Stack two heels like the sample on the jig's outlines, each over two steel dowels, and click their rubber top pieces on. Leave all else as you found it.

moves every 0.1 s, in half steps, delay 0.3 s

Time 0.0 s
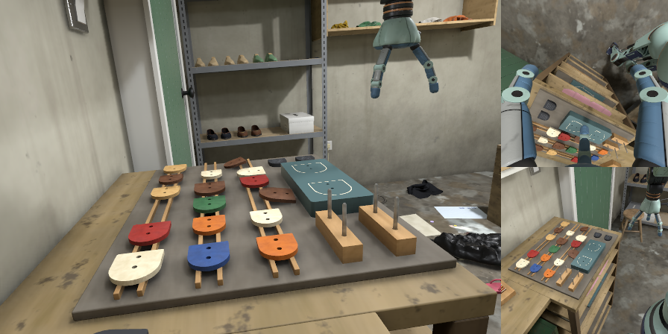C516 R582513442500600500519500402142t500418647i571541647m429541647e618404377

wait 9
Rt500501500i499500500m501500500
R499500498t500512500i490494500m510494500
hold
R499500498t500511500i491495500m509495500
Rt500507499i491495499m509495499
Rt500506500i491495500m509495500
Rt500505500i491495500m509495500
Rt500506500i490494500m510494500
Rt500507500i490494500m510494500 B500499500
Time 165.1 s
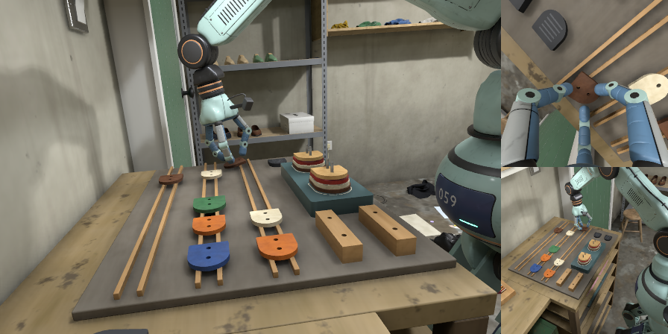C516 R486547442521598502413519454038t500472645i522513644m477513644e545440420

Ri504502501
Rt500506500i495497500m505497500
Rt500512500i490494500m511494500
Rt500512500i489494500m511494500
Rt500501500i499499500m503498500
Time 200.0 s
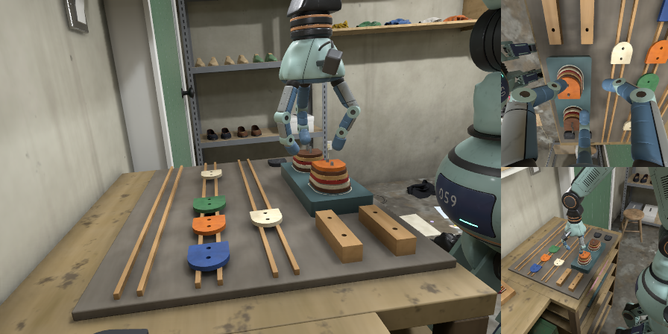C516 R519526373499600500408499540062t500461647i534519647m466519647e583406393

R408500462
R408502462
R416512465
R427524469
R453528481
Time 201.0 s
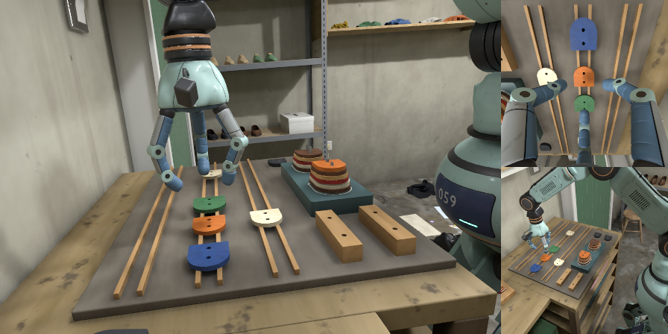C516 R483532357500600500408500540062t500461647i534519647m466519647e555427383

R502514499t500502499i496498499m503498499
R502528499t500509498i488493497m511494497
R501540497500498500500t500505499i494496498m506497499
R501548497t500511498i487492496m513493496
R502554499t500496501i505503501m495503501
R502548499m494503502
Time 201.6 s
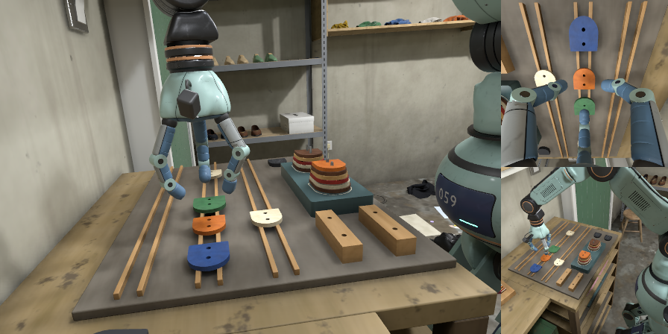C516 R483535357500600500408500540055t500464646i530517646m469518646e554428382

R500536500
R500522500
hold
R500502500
hold
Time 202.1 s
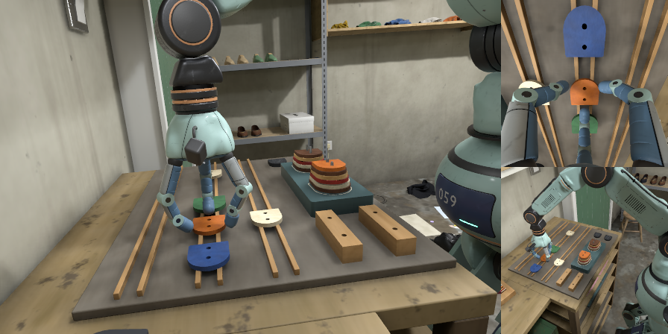C516 R483548356500600500408500539055t500464646i530517646m469518647e550434381

R500500500
Rt500505501i496498501m505497500
Rt500511501i490495501m511494500
Rt500512500i490494500
Rt500513500i489494500m511494500
Rt500506497i492495496m507496496
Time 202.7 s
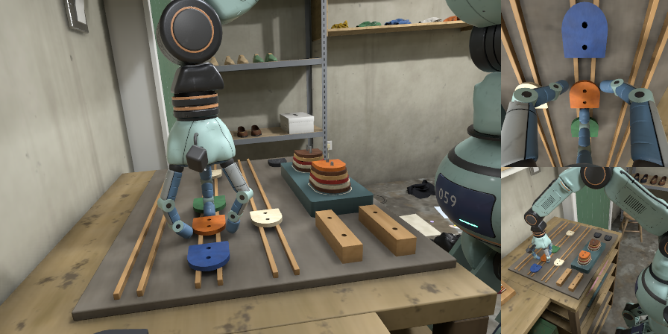C516 R483549356500600500408500539048t500468647i528516647m472516647e550434381

Rt500511494i485491492m515491492
Rt500516492i478486488m521487488
Ri480487490m520488490
Rt500516494i480488491m519489491
hold
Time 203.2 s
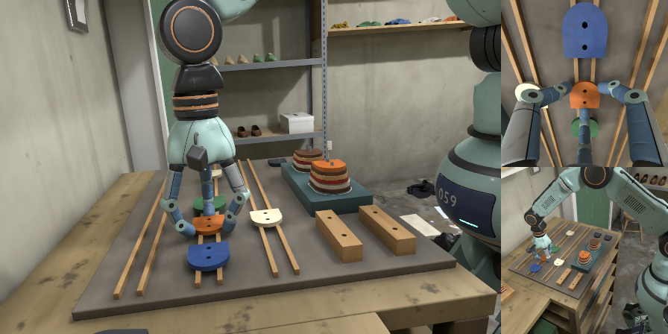C516 R483549356500600500408500539043t500470647i526516647m475515646e550434381

hold
R500490500
R500476500
R504452505
R513434514
R529430533
R545438552
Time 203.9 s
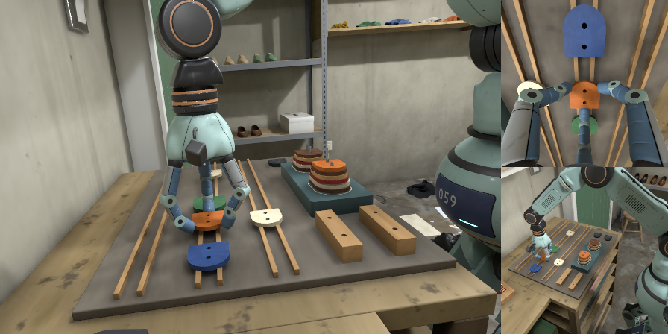C516 R483545356500600500408500539043t500470647i526515647m475514646e552431381

R559452567
R567468574
R569482578501500497500
R569492578
R569498578
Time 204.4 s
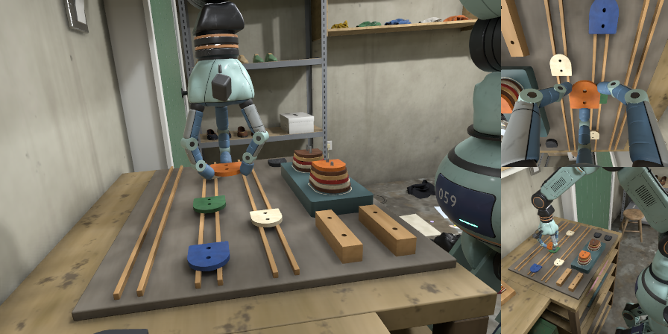C516 R494529369499600499408499539043t500470647i526515647m475514646e566416390

R570500580
R571500579
R569500578
R564502573i481487491
R557506563
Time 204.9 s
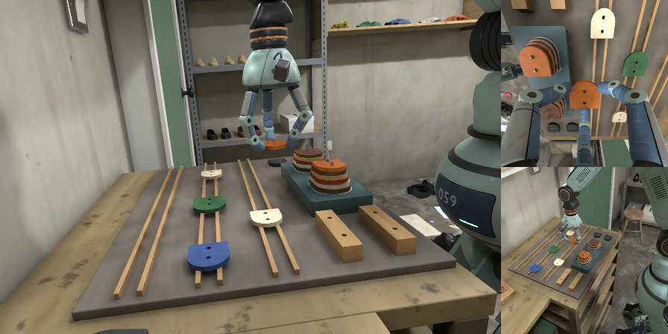C516 R513527391499600499408500539043t500470647i526516647m475514646e581406399

R539514543
R518518523
R506512508
hold
hold
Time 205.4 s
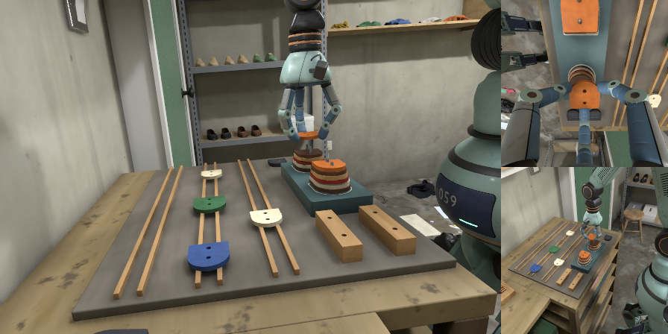C516 R528529408500600499408500539043t500470647i526515647m475514646e587403402

hold
hold
R500504500
R501506502498502501500
R501508502496502502500
